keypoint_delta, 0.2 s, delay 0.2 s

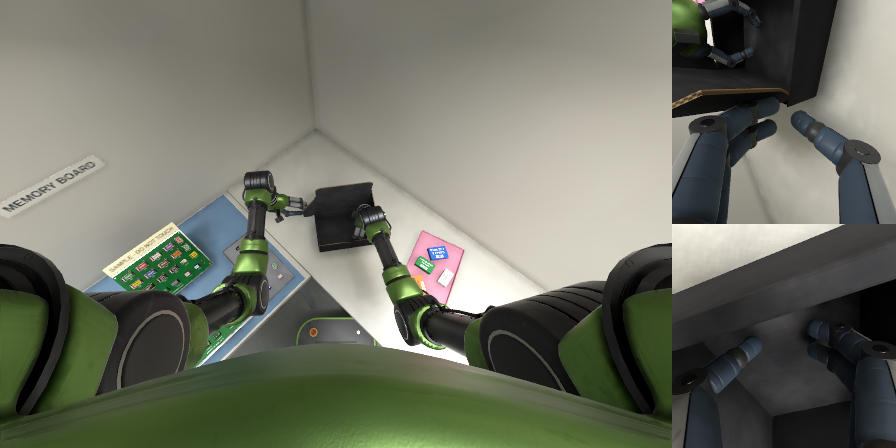R 90 917 443, -17 99 -2, -8 -3 -100, 41, tips 0 -29 145, 12 28 146, -12 29 146. L -135 807 470, 69 71 12, -70 70 -11, 11, tips 0 15 145, 12 -13 146, -12 -13 146. Base. Head 0 63. Camera 938, 0 89 45, 100 0 0

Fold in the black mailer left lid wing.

R500510499500501504499500494t500494502i500500501m500501500 L575501476492503520497496528t500500500i500497501m500500500 B500500500 E501500
